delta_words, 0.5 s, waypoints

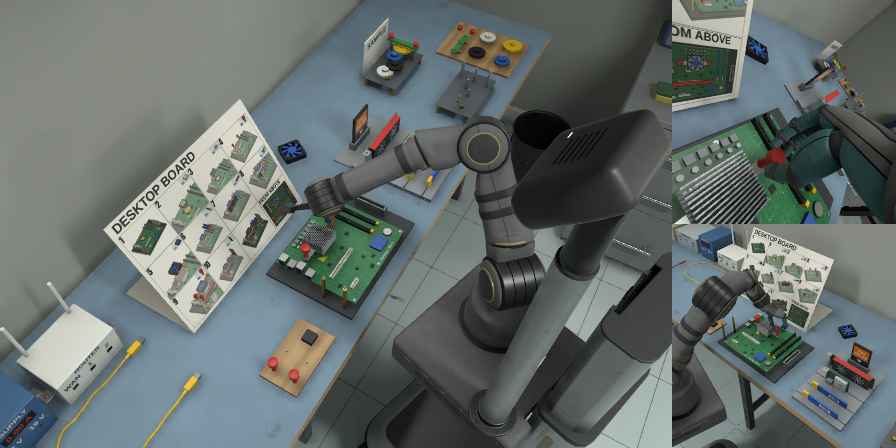R -16 1082 854, 0 100 0, 20 0 98, 16, tips 11 24 105, 21 52 106, 4 54 106. Base. Camera 1157, 0 79 61, 100 0 0

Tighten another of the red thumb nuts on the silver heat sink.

R ccw 51 open 11t501494499i500505500m501505499 B500500500
